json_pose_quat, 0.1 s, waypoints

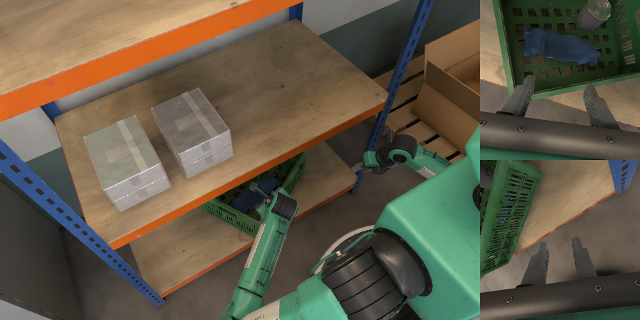R 435 -172 351, 40 23 -89, -34 -86 -38, 31. L 508 180 341, 58 -9 -81, 15 -96 22, 64. Camera 5 480 1412, 54 -23 -81, -49 -87 -7
{"right": {"position": [0.435, -0.172, 0.351], "rotation": [0.159, -0.949, 0.208, -0.178], "gripper": 0.031}, "left": {"position": [0.508, 0.180, 0.341], "rotation": [0.082, 0.946, 0.104, 0.296], "gripper": 0.064}}

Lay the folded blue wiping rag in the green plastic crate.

{"right": {"position": [0.435, -0.172, 0.352], "rotation": [0.158, -0.949, 0.210, -0.177]}, "left": {"position": [0.500, 0.179, 0.351], "rotation": [0.085, 0.940, 0.106, 0.312]}}
